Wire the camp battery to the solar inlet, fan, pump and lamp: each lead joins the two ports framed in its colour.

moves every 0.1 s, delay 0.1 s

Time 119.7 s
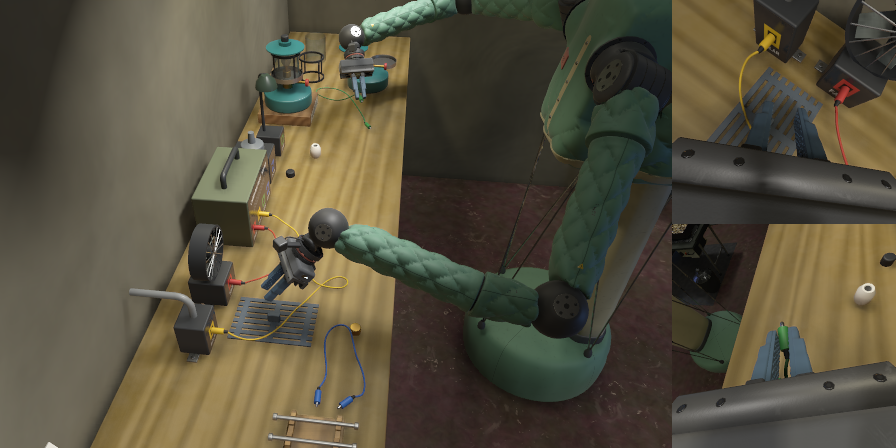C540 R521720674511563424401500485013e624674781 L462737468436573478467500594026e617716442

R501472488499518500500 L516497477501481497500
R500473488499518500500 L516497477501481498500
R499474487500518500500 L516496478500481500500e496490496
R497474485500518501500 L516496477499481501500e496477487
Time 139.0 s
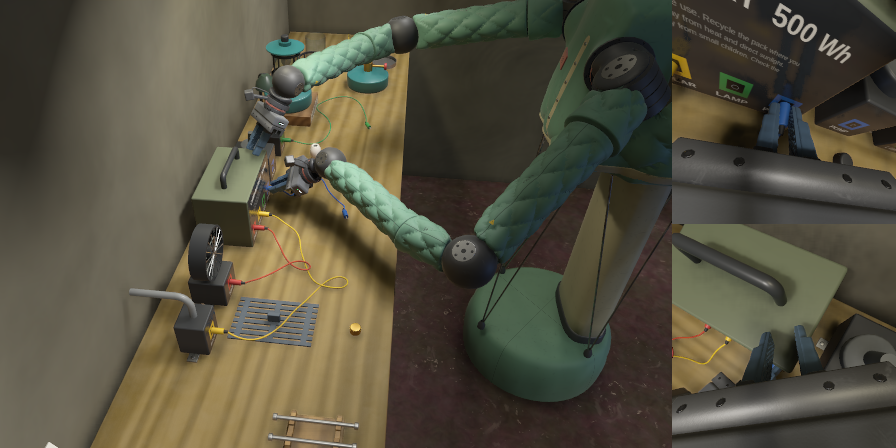C540 R442716585452581467444500583027e556674696 L454746582420556523510474596012e577710471

R515468499500498501500
R523469497499494501500 L502499501
R528486495498489502500
R531504493497485503500
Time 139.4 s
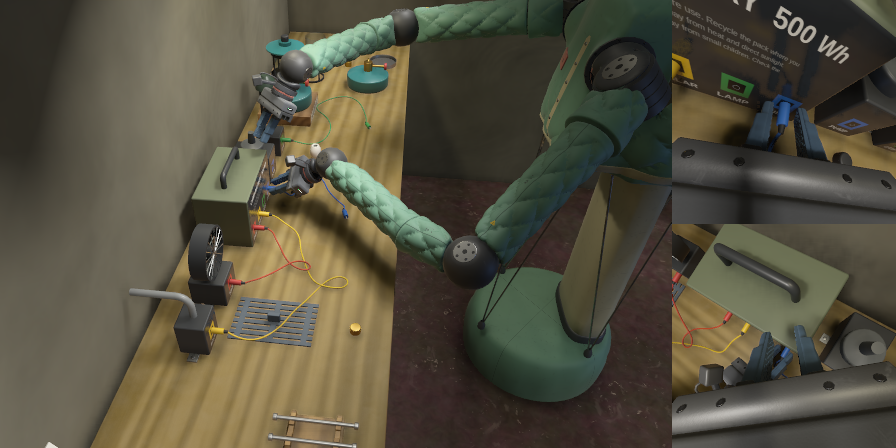C540 R450704583452580463439500579027e557670700 L454745582420555523510474596026e577710470

R531514494497484503500
R531514493496483503500 L502498500
R531514493496483502500 L512491499
R531514492496483502500 L523484498
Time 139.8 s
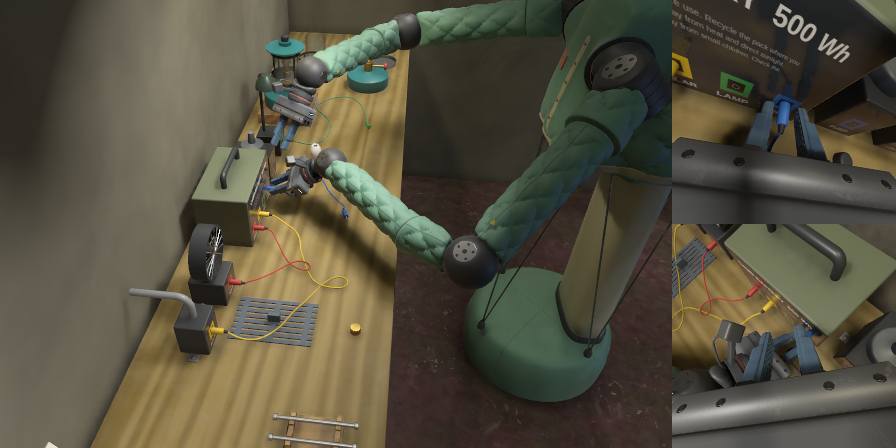C540 R463710580460576449421500562027e561677708 L454745582420555523510474596026e577710470

R531513493496483502500 L530478493499501500500
R531512493496483502500 L534475487498502499500e509486478
R532514494496482502500 L536476479496503499500e513479470
R530513494495483502500 L535479472494505499500e516476467
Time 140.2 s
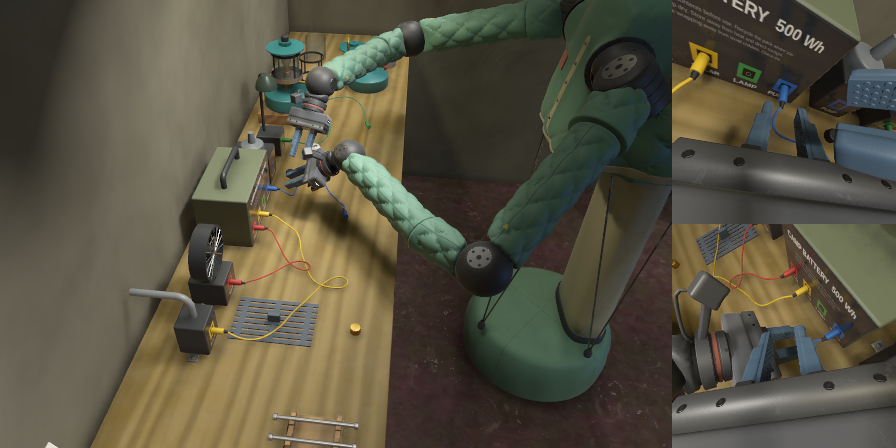C540 R476717577472572436408500540027e565685714 L468736578421556524512476596026e582706462

R532517495496483501500 L535478466494507499500e521472462
R532520497497483501500 L533475465495507499500e523469462
R532516495495482501500 L536479465494507498500e525468464
R531513495495483500500 L536481466493506499500e526470467
